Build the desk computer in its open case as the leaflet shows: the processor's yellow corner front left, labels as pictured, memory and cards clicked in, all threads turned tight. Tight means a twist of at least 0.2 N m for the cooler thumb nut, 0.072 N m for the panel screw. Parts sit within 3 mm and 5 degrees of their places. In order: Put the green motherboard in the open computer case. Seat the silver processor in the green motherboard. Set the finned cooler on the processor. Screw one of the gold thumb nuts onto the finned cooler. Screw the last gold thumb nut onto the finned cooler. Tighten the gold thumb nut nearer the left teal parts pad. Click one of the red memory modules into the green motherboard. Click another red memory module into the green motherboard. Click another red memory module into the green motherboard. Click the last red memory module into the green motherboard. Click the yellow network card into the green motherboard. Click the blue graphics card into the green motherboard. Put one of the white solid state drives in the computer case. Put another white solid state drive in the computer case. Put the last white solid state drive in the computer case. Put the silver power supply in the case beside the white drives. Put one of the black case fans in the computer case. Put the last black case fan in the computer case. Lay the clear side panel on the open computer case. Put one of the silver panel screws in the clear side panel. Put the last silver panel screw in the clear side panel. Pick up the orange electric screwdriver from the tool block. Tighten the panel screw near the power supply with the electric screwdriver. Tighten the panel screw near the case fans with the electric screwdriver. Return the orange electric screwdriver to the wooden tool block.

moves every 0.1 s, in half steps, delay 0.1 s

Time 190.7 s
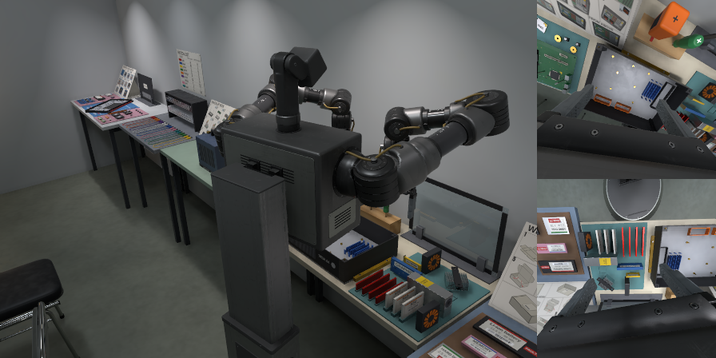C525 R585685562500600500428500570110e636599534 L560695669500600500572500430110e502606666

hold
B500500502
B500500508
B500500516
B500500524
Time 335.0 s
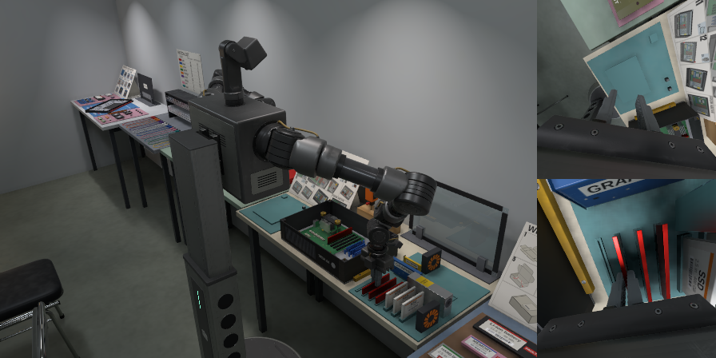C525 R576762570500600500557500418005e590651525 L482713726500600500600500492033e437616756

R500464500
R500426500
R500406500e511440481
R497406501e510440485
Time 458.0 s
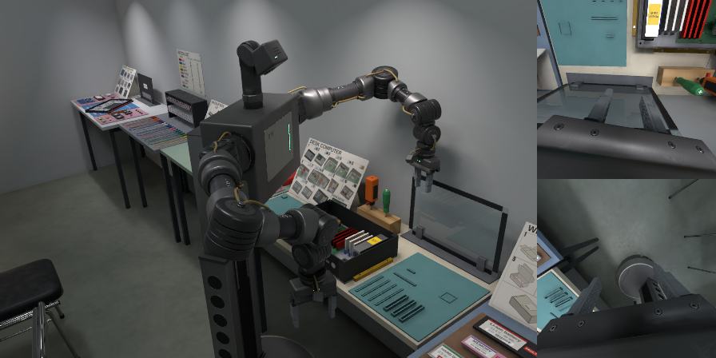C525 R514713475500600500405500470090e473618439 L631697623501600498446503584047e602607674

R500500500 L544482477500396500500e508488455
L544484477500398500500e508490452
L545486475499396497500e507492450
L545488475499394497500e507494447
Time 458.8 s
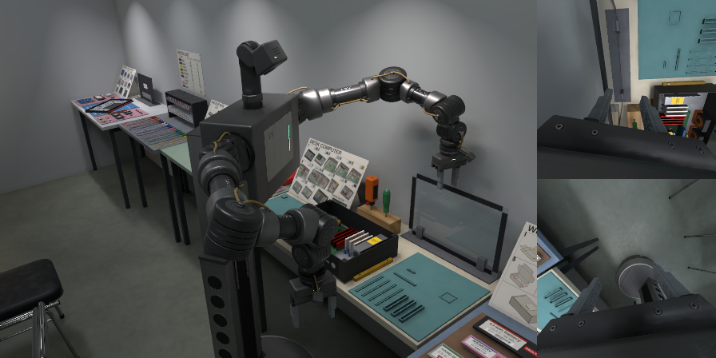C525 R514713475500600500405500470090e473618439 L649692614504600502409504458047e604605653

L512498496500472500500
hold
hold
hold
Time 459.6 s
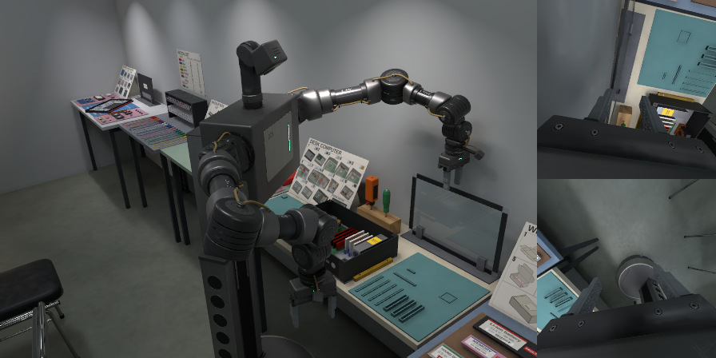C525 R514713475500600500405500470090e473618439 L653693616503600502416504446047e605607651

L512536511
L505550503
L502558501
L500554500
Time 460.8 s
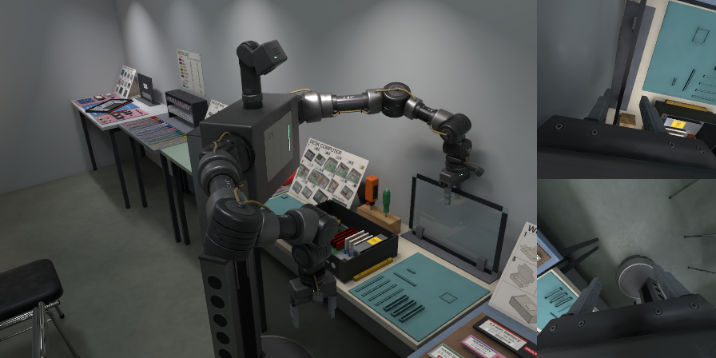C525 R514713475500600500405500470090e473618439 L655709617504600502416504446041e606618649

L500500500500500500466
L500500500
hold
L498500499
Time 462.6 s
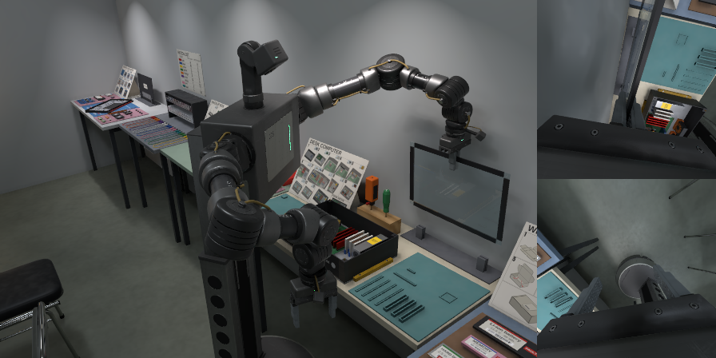C525 R514713475500600500405500470090e473618439 L651670614508599506417510446004e599587651

L477398487504500491500e465422488
L473404489504500493500e460424488
L453424491503500495500e462432506
L431444492e462440525
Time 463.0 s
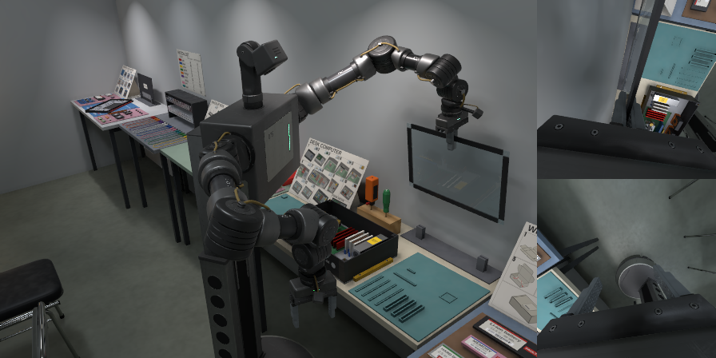C525 R514713475500600500405500470090e473618439 L645650612513599509417516446004e592572649

L411462493e462446535
L401470497e466454537
L398474497501502498500e463456533
L398474494e459454526
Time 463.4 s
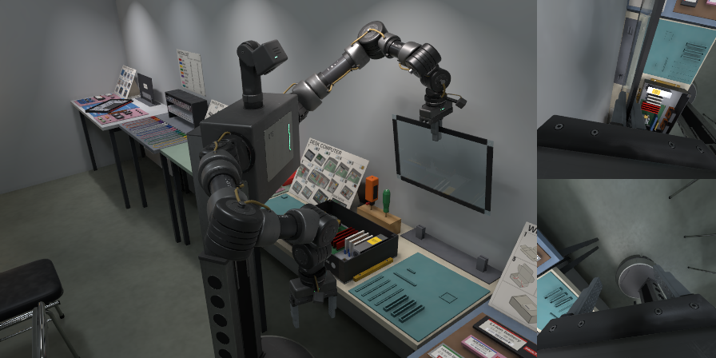C525 R514713475500600500405500470090e473618439 L628643611514599509418517446004e584562656

L399474493500500500500e461458522
L403474493e468468519
L422480494e476478515
L446486498e484486509
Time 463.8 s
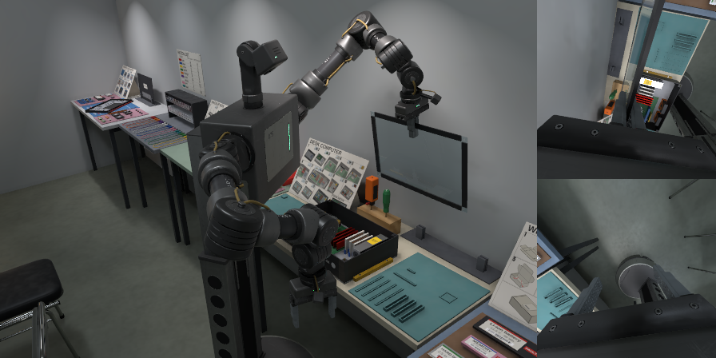C525 R514713475500600500405500470090e473618439 L610639609515598509418518446004e579556660

L474492499e492492504
Le497496501
hold
hold
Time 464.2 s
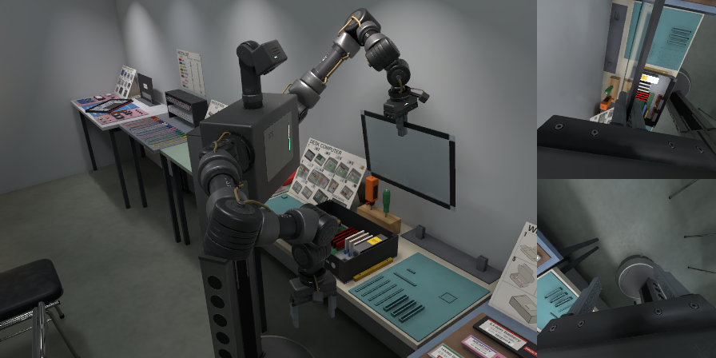C525 R514713475500600500405500470090e473618439 L603638609514598509417517446004e577554661

hold
hold
hold
L497496501
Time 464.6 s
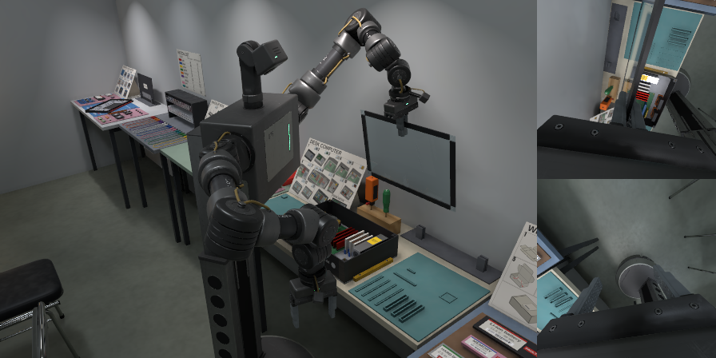C525 R514713475500600500405500470090e473618439 L603638609514599509417517446004e577555661

hold
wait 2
B500500502
B500500506
B500500512
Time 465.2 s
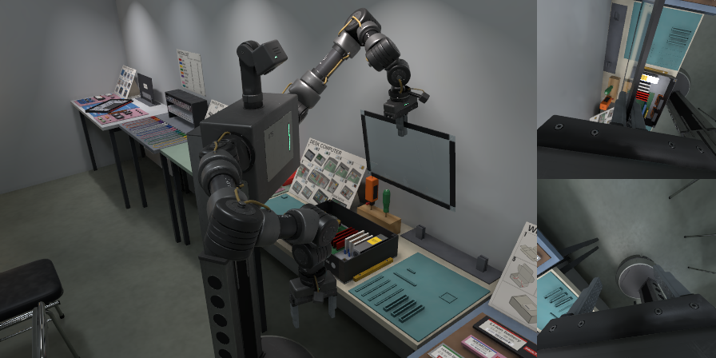C525 R514713475500600500405500470090e474618439 L603638610514599509418517446004e576554662

B500500517
L499496502 B500500521
L499496502 B500500526
B500500531
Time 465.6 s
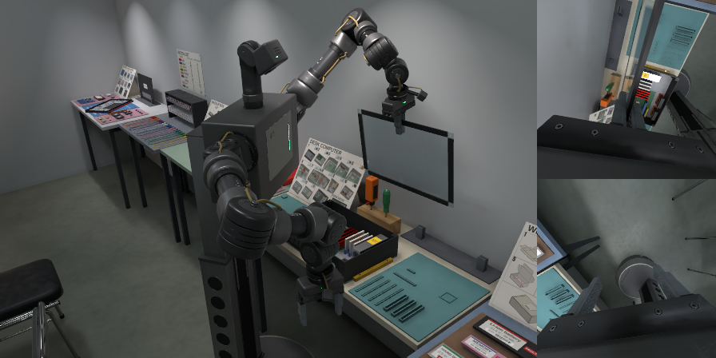C525 R521713478500600500406500465090e484618439 L602638617514599510421517442004e572554668

L499496502 B500500535
B500500539
R502498501 B500500543
B500500547
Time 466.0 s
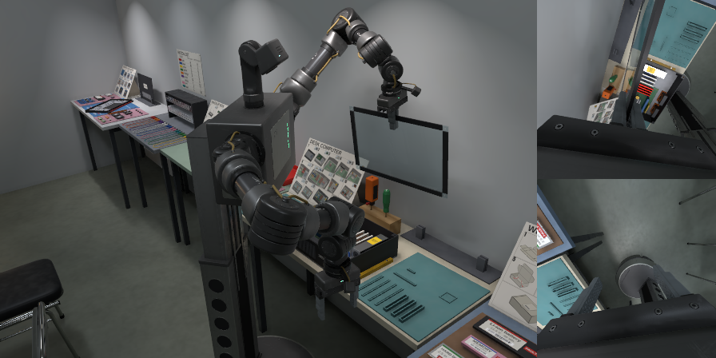C525 R534713485500600500411500454090e503618442 L599638632513599512428517433004e563554680

B500500552
R499500502 B500500555
B500500558
L497496501 B500500561
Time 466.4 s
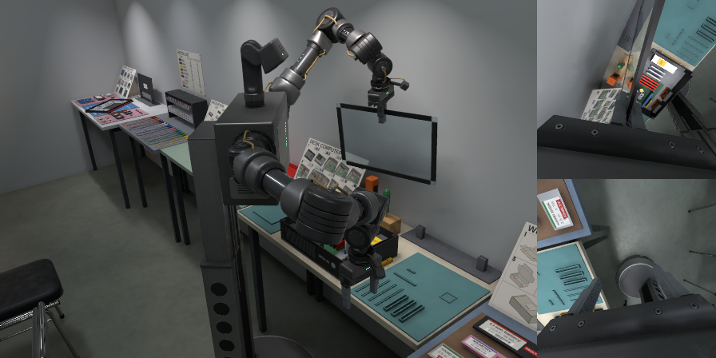C525 R550713495500600500418500443090e522618448 L593638650511599513438517424004e553554691

B500500565
L497496501 B500500569
B500500572
B500500575
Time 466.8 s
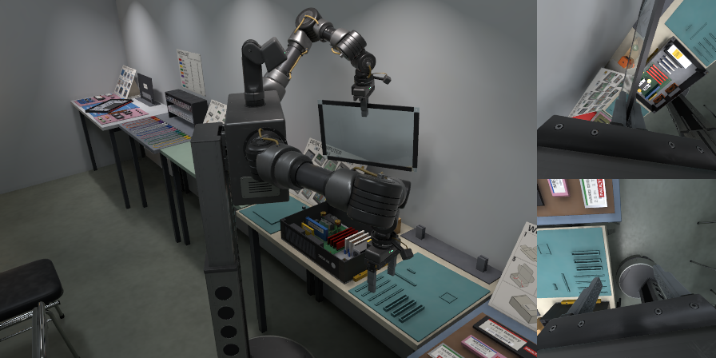C525 R568713513500600500431500428090e550618461 L581638673508599515454517413004e533554706

B500500576
L497496501 B500500579
B500500581
B500500582
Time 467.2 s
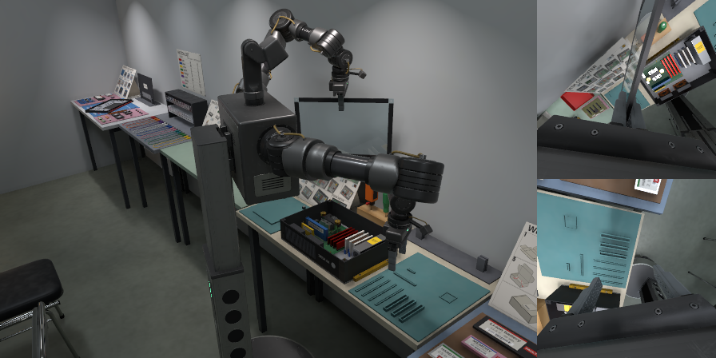C525 R587713542500600500452500412090e587618491 L557638700504599517478517404004e498555721

B500500583
B500500585
B500500586
B500500586
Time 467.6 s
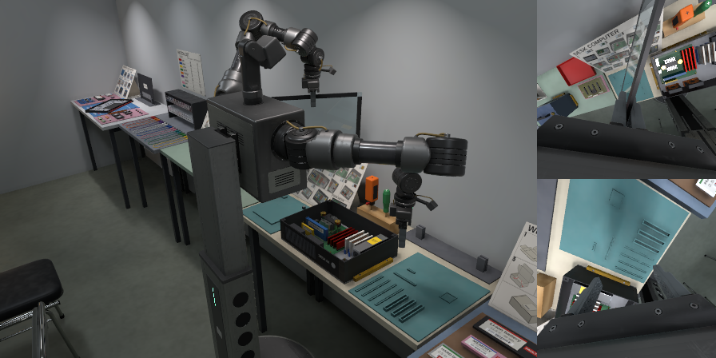C525 R597713574500600500476500403090e610618525 L529638720499599517503517402004e466555724

B500500586
B500500588
B500500587
B500500586
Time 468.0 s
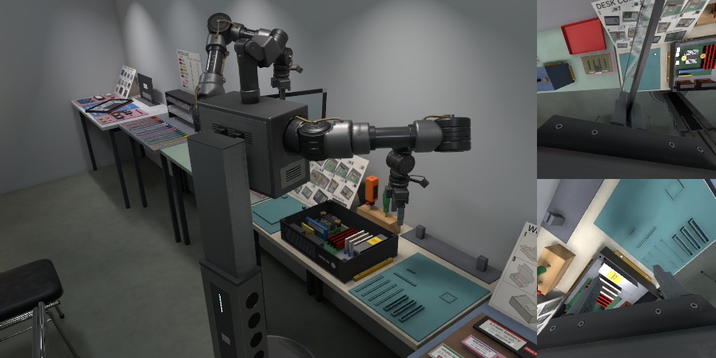C525 R599713604500600500499500400090e622618554 L499638730496599517526517405004e442555721

B500500585
B500500584
B500500583
B500500582
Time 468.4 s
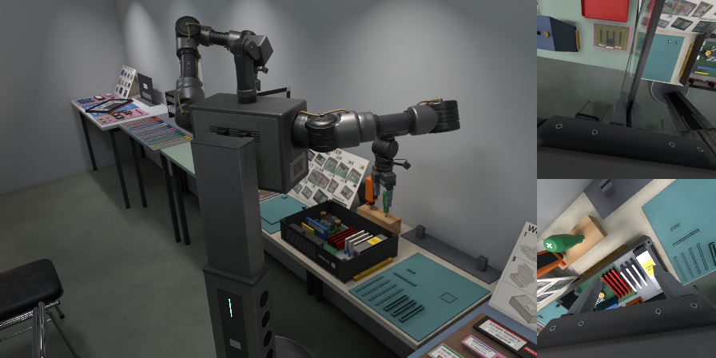C525 R592713642500600500528500404090e628618606 L460638734491599515552517416004e404555707

B500500579
B500500578
B500500576
B500500573
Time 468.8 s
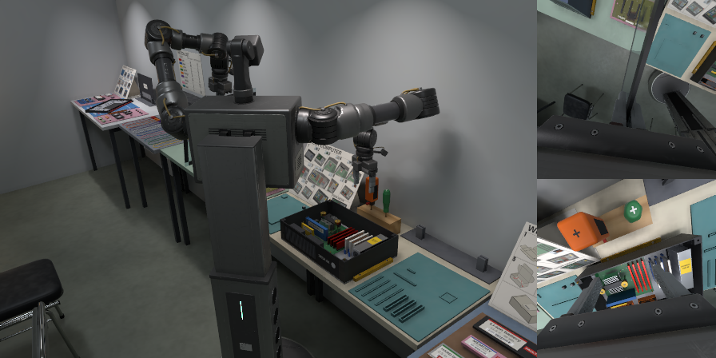C525 R578713671500600500550500413090e621618643 L428638728488599512571517431004e380555688

B500500570
B500500568
B500500563
B500500560
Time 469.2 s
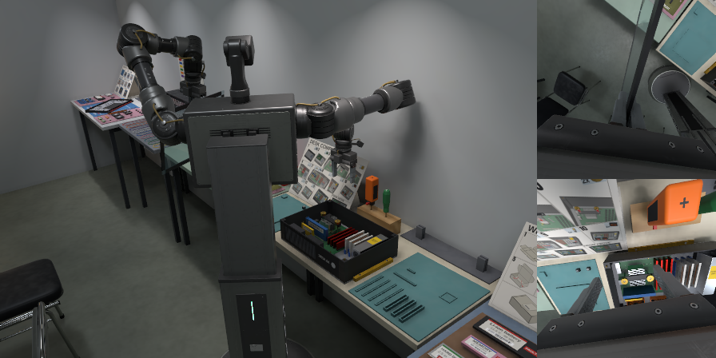C525 R560713692500600500567500426090e609618674 L401638716486599509583517448004e363555668

B500500557
B500500554
L503494499 B500500550
B500500545
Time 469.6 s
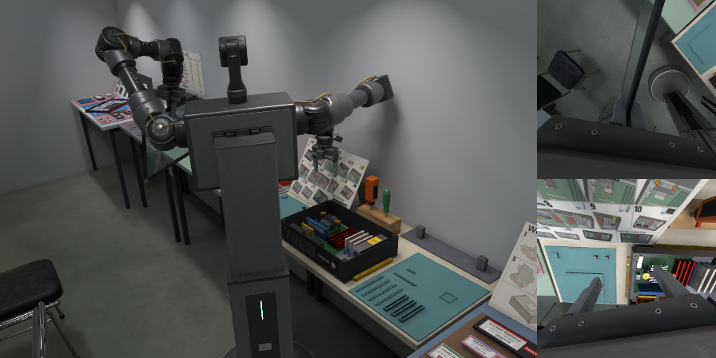C525 R545713705500600500578500437090e598618692 L384638705484599507590517461004e355555654

B500500541
B500500537
B500500533
L503496499 B500500528
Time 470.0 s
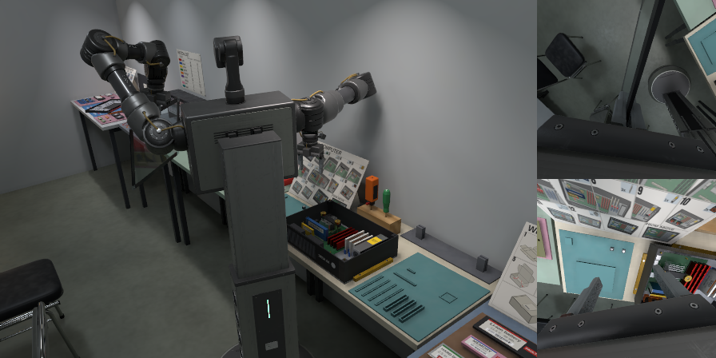C525 R530713714500600500585500448090e585618708 L371638693484599505595517473004e349554639

R503500499 B500500524
B500500519
B500500514
R504500498 L503496499 B500500509
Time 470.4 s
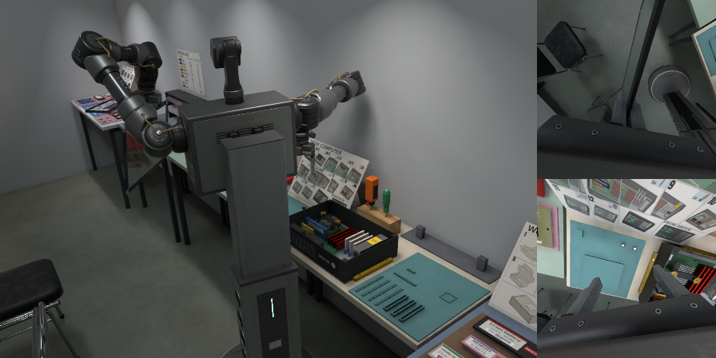C525 R522713718500600500589500454090e577618716 L364638686483599504597517480004e346554630

B500500505
B499500499
B497500491
B493500483
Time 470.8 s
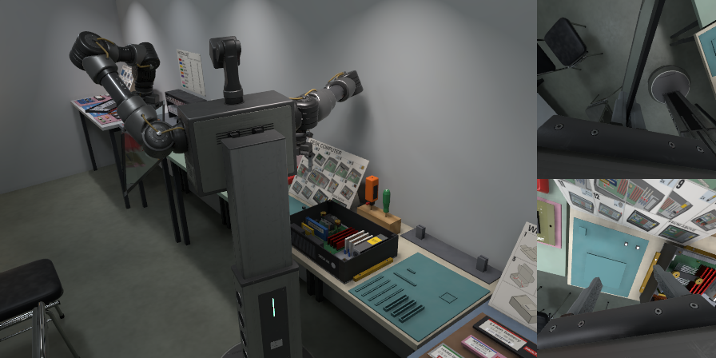C525 R520713719500600500590500456090e575618717 L363638684483599503597517482004e346554628

B489500475
R503498495500502500500 L507494497 B486500466
R503498495 B482501458
B479501451
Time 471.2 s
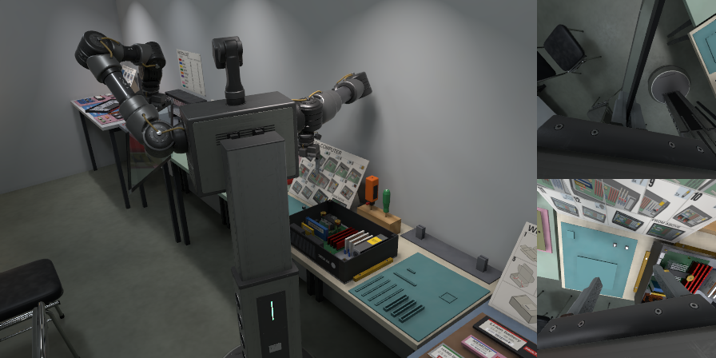C525 R530713711500600500586500449090e584618705 L371638687484599504595517475004e350554633

R504500498 B477501446
B475501440
L502496497502502501500 B472502435
L501496498 B469502429
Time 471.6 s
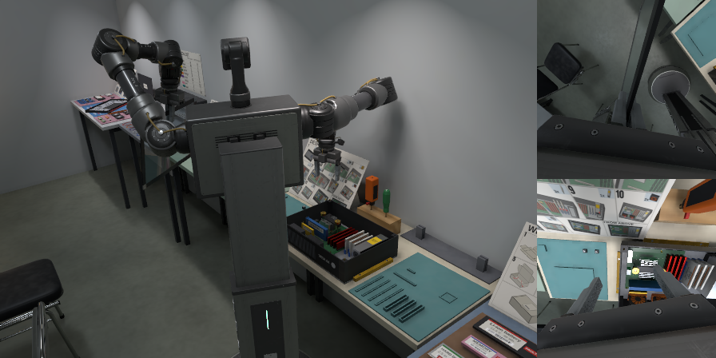C525 R553713687500600500575500434090e608618666 L393638693484599507589517458004e364554645

B468502425
R502498494 B467502423
B466503420
L498496499 B464503417
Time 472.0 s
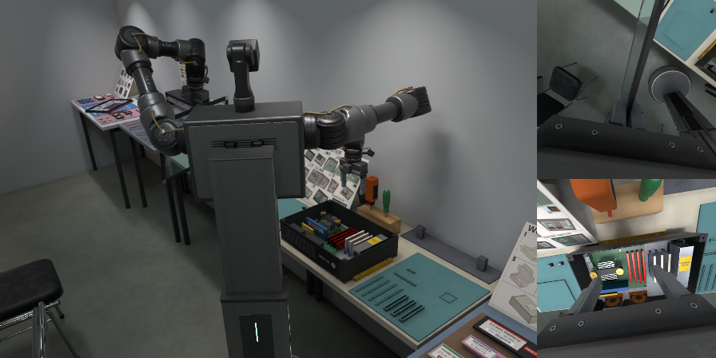C525 R573713656500600500560500420090e621618630 L417638694486598511578518440004e376554652

R499498497 B465503420
B465503421
B466503420
B467503423
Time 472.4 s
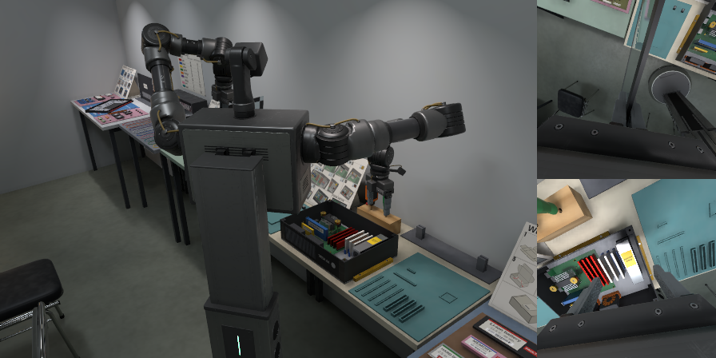C525 R589713606500600500535500406090e628618562 L450638688490598514558518420004e402554659

B468503426
B469502430
B470502433
B473502438
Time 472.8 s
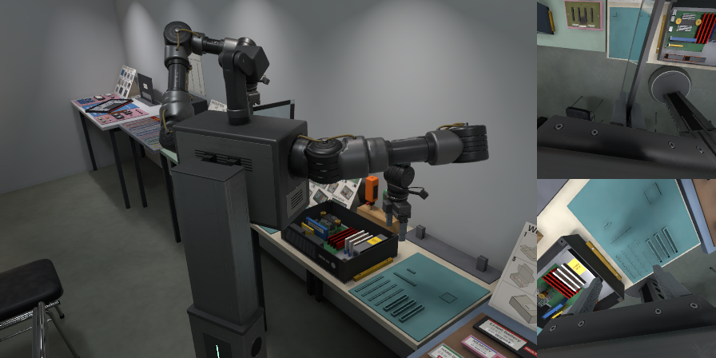C525 R592713570500600500515500401090e622618525 L472638678493598516541518410004e416554659

B475502442
R499500502 B478502450
L499498502 B482501458
B485501465
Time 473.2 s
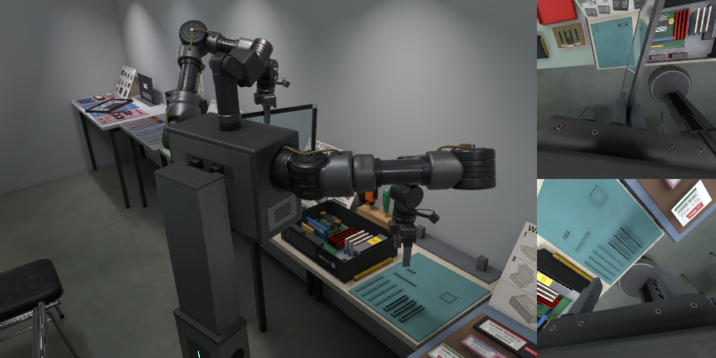C525 R587713535500600500496500400090e607618482 L490637663496598517523518404004e433554656

R499500504 B488501470
L498498503 B491501478
L497496501 B495501487
R501500503 L497496501500498500500
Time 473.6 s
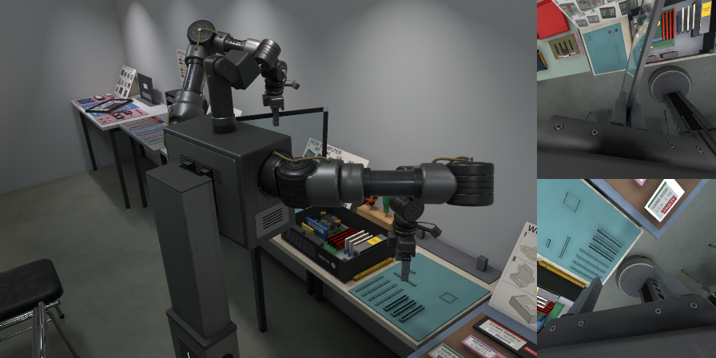C525 R583713522500600500488500401090e600618470 L497638657498598517515518403004e438554654

hold
hold
hold
hold
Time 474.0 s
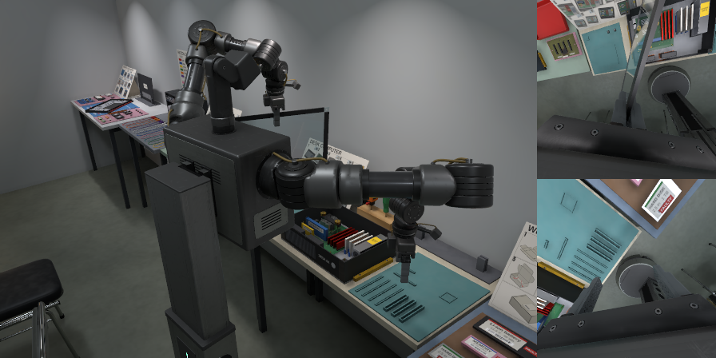C525 R583713522500600500488500401090e600618470 L497638658497599517516517403004e438555654

hold
hold
hold
hold
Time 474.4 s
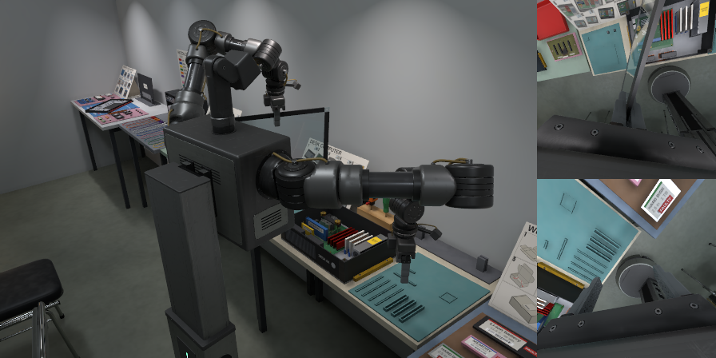C525 R583713521500600500488500401090e600618470 L497638657498599517516517403004e439555655

R500500500500500500460 L503500495491500499500 B500500500
R498500499500500500460 L506504487481500497500
R498500499500500500460 L510506485476500496500
R498498499500500500460 L510508485474500495500
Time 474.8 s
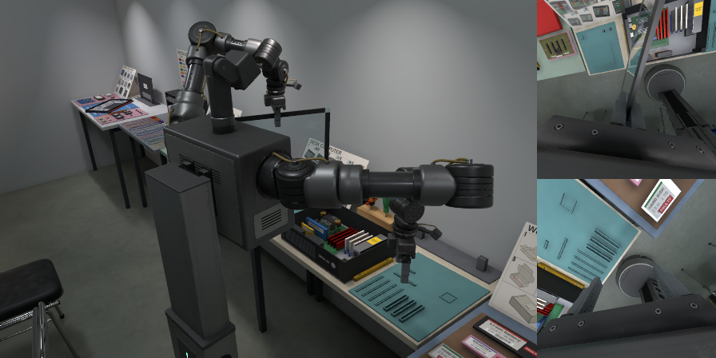C525 R583713522500600500488500401087e600618470 L498638656498599510516510402004e438556656

R500498500500500500460 L512512486472500496500
R500500500500500500460 L512514486470498494500
R500500500500500500460 L511516488470488494500
R500500500500500500470 L509520487469478492500
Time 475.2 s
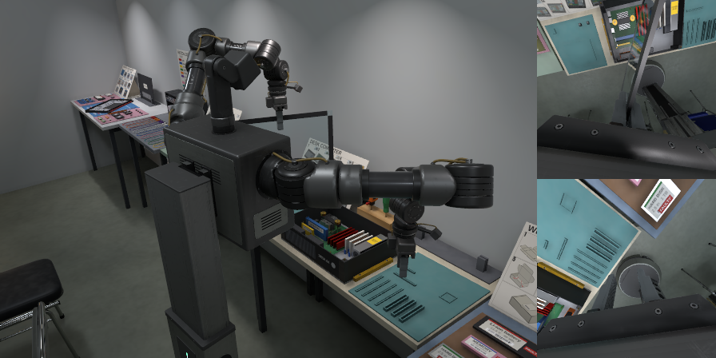C525 R583713522500600500488500401030e600618470 L500641653501599490516490402004e436563663

L506524484468470491500
L504528486466466489500
L502532487466464487500
L502538487467464485500e433578542
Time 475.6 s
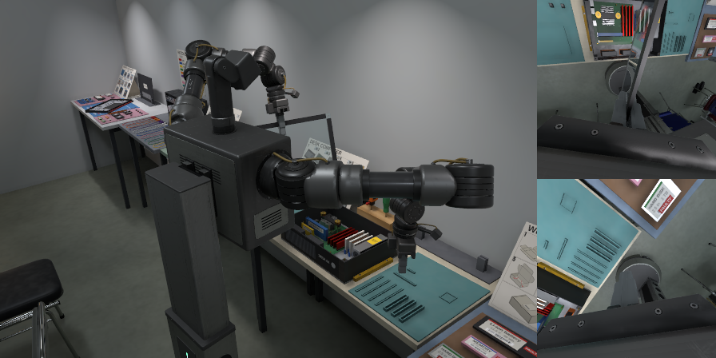C525 R583713522499600500488500401000e600618470 L502647650512594469533467412004e429574672

L501542484468464483500e428582536
R499500497 L501546481467460481500e418592532
L499550480468460476500e412596523
L499556480468460472500e413594512
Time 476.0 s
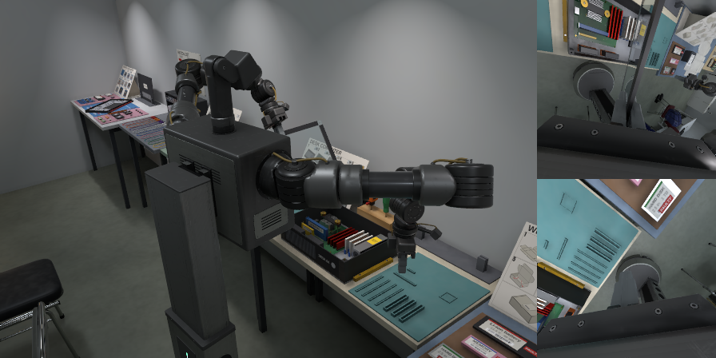C525 R583713522499600500488500401000e600618470 L503657647538581455551441437004e410597681

L501562481471460471500
L503566478474458471500
L507570476475458469500
R502500501500502500500 L511574473477458466500
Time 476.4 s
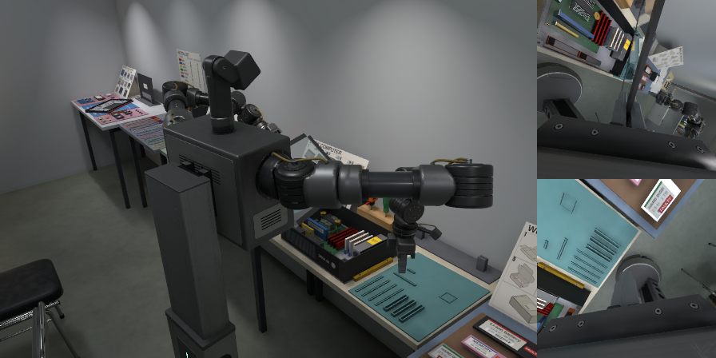C525 R583713522500600500488500401000e600618470 L504671643567561458551421466004e395616681

R504494515500512500500 L514578476481458463500
R509486533500524500500 L518582476484458463500
R519478558500542500500 L523584477487460465500
R526470580500558500500 L527586477489462466500e558642486
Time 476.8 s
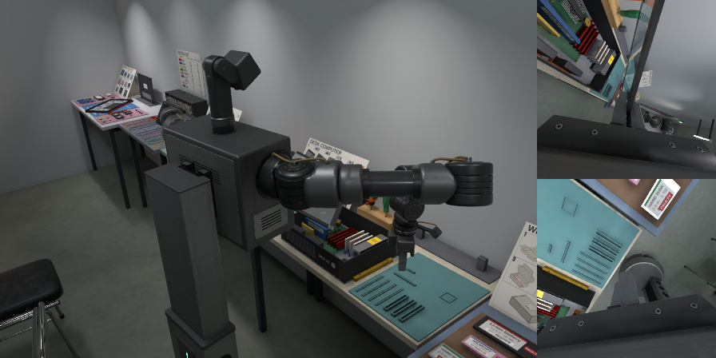C525 R584711526500600500476500403000e602617475 L508687639590537478535407489004e395638679

R530464595500568500500 L532590478493460464500e576666469
R532462600500572500500 L536592478496458463500
R524468600503568502500 L542592477500458464500
R514474601508558506500 L545588475502462465500
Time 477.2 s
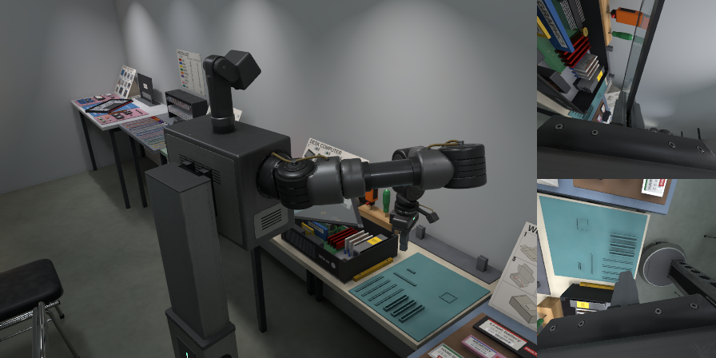C525 R590705543500600500439500421000e603613488 L514704636599516502516401499003e407664674

R494486602517540514500e499502548 L549576477503464478500e559642386
R478500608527524521500e500518529 L552566479502462489500e547620380
R463510610537512524500e502540511 L554556483501462496500e537602376
R454516611542504528500e503556499 L553554485501466496500e537588369
